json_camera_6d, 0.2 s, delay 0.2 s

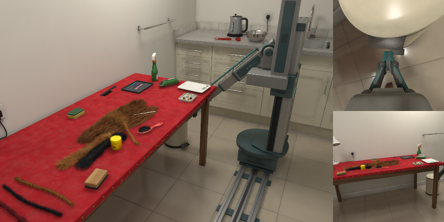R 190 85 2581, -48 66 59, 71 -10 69, 0. Base. Camera 1539, -2 -90 -44
{"arm": {"position": [0.190, 0.085, 2.581], "rotation": [-0.515, -0.747, 0.420, 0.714, -0.101, 0.693], "gripper": 0.000}, "base": [0.000, 0.000, 0.000]}

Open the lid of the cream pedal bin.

{"arm": {"position": [0.181, 0.060, 2.583], "rotation": [-0.514, -0.747, 0.421, 0.714, -0.101, 0.693], "gripper": 0.000}, "base": [0.000, 0.000, 0.000]}
